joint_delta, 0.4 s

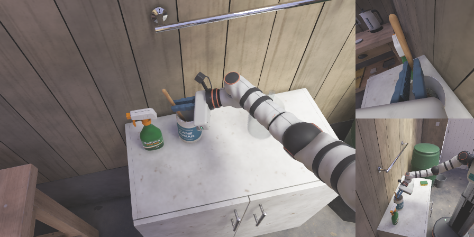R joints 36 34 42 101 -53 91, 614 -357 204, 85 45 -29, 49 -87 8, 10. Torso joints 912. Camera 252 61 900, 38 -44 -82, -82 -56 -8

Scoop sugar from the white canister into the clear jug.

R533476517334457569490
